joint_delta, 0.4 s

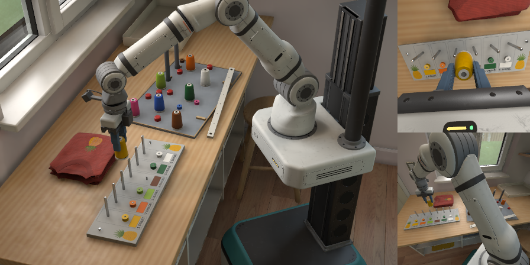R joints -4 32 87 0 61 40, 646 39 176, 0 -1 -100, -59 -81 1, 33. Torso joints 457. Base. Camera 820 1350 1176, -24 -76 -60, -95 32 -2

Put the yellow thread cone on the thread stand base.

R429605329504567560494 B500500500
